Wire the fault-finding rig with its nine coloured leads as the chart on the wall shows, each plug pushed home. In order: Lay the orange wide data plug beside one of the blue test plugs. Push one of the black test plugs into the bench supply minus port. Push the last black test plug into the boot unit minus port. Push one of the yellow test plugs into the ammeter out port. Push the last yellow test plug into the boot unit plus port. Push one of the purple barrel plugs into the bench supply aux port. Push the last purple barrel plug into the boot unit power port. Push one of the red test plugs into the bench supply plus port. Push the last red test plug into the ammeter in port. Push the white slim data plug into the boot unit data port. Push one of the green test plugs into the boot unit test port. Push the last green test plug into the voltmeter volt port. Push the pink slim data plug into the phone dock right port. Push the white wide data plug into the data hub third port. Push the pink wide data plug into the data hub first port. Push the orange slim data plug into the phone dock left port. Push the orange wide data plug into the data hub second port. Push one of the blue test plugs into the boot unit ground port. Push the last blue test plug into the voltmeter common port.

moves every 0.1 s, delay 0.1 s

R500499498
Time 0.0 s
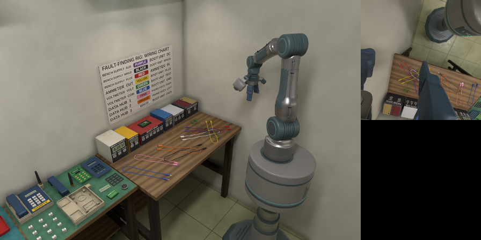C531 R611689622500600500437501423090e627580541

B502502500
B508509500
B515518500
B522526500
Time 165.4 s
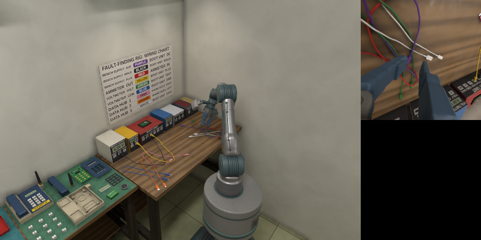C531 R539759659466593484416462462032e565659583

R478487510500497500500
R463490518500489500500
R453498524500481500500
R447504526500476500500
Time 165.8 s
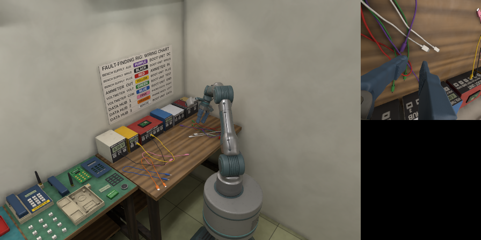C531 R527756665468593481420462453032e561662587

R447507525500474501500
R449512525501475501500
R454517522501478501500
R468522514500487501500
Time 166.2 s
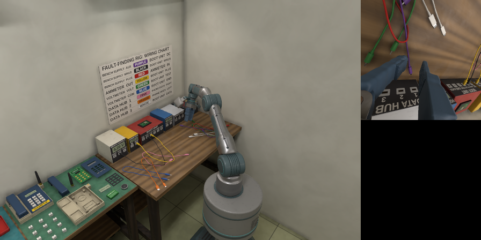C531 R503761677478593470445463425032e544690606

R485523506500495501500
R496514501
R499504499
R500499499501500500500
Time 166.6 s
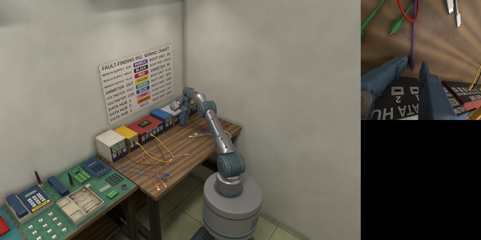C531 R499768679479593468449462423032e541698609

hold
hold
R501505499501497500485
R501510500502495499500
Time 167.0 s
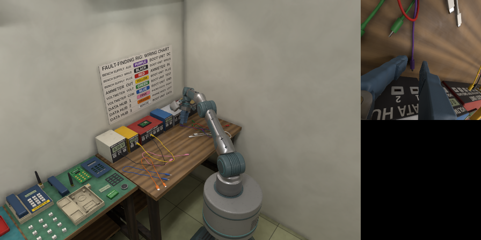C531 R499768679479593469449463422032e541698609

R501513500502496499500
R500511499501497499500
R501509499
R500508499
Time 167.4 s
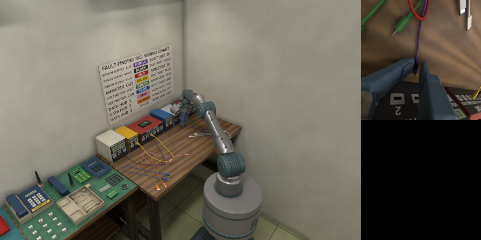C531 R499773680482594469453465419017e540700610

R500507498
R500506498
R500507497500500500492
hold
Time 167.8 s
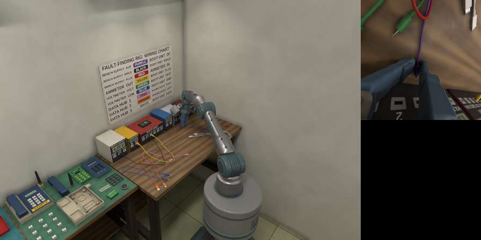C531 R499775681483594471453466418015e540701610

hold
hold
hold
hold
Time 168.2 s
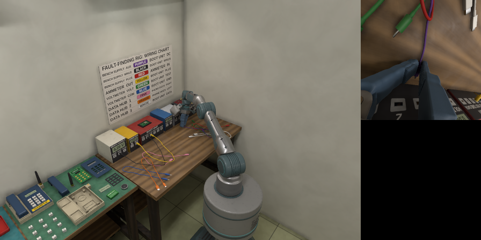C531 R499775680483594470453465419008e540701611

hold
R500501498
R501498498
R506496495
R512496492
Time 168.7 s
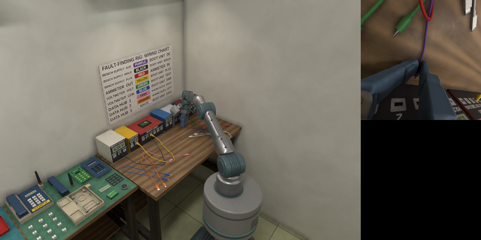C531 R500775680483594470453465419008e540701611

R515497490500500500497
R514499491500500500506
R509501493498500501500
R503501496497500502500
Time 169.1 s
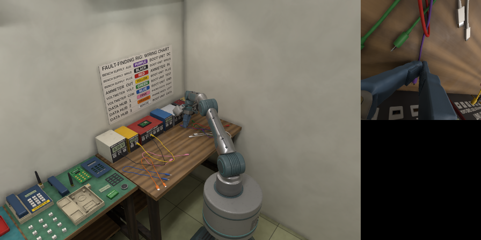C531 R506775677482593469454464419000e543694608

R500503498497500502500
R499504499
R499505499500500500497
hold
